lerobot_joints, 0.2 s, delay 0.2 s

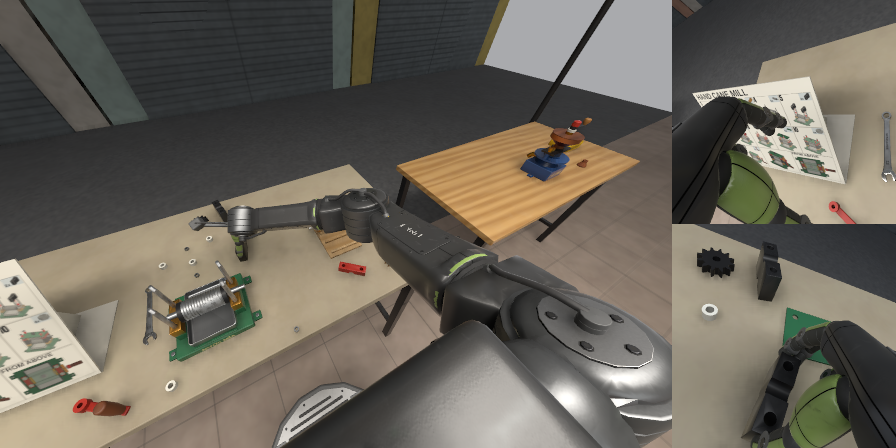R joints 72 7 -93 61 -140 55 -90, 635 25 849, 6 24 -97, 97 -23 0, 78, tips 15 1 125, 24 94 126, 6 94 125, -10 40 63, -21 39 57. L joints 114 71 -86 126 -107 104 -99, 413 337 1153, 0 0 -100, -83 -56 -1, 96, tips 15 10 123, 24 -103 125, 6 -104 125, -10 -40 66, -21 -40 59. Torso joints 450. Base. Head -28 47. Camera 93 -35 1419, 60 -32 -73, -47 -88 0
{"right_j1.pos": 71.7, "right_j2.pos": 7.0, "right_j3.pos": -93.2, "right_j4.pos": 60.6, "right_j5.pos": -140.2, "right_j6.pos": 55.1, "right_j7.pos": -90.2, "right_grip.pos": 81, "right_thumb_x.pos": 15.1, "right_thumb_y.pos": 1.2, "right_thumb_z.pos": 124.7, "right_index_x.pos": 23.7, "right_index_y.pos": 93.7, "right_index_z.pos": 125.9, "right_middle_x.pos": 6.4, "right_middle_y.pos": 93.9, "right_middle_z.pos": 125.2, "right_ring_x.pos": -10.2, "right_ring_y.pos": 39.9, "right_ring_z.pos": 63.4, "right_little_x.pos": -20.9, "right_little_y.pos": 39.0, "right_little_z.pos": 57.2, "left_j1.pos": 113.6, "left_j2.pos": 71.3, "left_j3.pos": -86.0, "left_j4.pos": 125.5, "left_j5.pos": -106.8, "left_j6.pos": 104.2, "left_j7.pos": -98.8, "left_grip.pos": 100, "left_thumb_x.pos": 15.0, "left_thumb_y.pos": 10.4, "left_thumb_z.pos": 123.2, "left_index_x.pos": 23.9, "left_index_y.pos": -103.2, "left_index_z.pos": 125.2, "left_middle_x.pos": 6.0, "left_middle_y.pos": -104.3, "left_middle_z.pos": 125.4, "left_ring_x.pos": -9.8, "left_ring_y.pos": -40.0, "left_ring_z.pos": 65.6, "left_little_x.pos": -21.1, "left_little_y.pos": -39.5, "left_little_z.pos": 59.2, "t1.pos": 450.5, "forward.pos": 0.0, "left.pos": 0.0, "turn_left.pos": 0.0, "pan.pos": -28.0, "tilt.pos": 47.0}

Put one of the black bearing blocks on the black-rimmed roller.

{"right_j1.pos": 73.4, "right_j2.pos": 7.9, "right_j3.pos": -92.7, "right_j4.pos": 63.1, "right_j5.pos": -139.2, "right_j6.pos": 57.1, "right_j7.pos": -90.3, "right_grip.pos": 65, "right_thumb_x.pos": 18.1, "right_thumb_y.pos": 52.2, "right_thumb_z.pos": 114.6, "right_index_x.pos": 22.4, "right_index_y.pos": 69.5, "right_index_z.pos": 124.8, "right_middle_x.pos": 5.4, "right_middle_y.pos": 68.0, "right_middle_z.pos": 121.2, "right_ring_x.pos": -10.1, "right_ring_y.pos": 39.9, "right_ring_z.pos": 58.7, "right_little_x.pos": -20.7, "right_little_y.pos": 39.5, "right_little_z.pos": 53.5, "left_j1.pos": 113.6, "left_j2.pos": 71.4, "left_j3.pos": -86.0, "left_j4.pos": 125.8, "left_j5.pos": -106.7, "left_j6.pos": 104.3, "left_j7.pos": -98.7, "left_grip.pos": 100, "left_thumb_x.pos": 15.0, "left_thumb_y.pos": 10.4, "left_thumb_z.pos": 123.2, "left_index_x.pos": 23.1, "left_index_y.pos": -104.3, "left_index_z.pos": 124.4, "left_middle_x.pos": 5.9, "left_middle_y.pos": -105.1, "left_middle_z.pos": 125.2, "left_ring_x.pos": -9.9, "left_ring_y.pos": -40.2, "left_ring_z.pos": 65.4, "left_little_x.pos": -20.8, "left_little_y.pos": -39.5, "left_little_z.pos": 59.2, "t1.pos": 450.5, "forward.pos": 0.1, "left.pos": -0.1, "turn_left.pos": 0.0, "pan.pos": -28.0, "tilt.pos": 47.0}
